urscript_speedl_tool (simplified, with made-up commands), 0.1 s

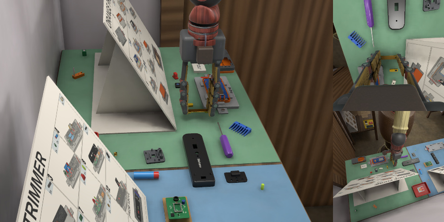R 86 576 945, 0 100 0, -100 0 -10, 46. Base. Camera 1418, 1 53 85, 100 -2 0

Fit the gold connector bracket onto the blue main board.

speedl(in_tool([-0.176, -0.092, -0.050, 0.00, 0.00, 0.00]), a=5)
rq_move(184)
set_base([0.000, 0.000, 0.00])
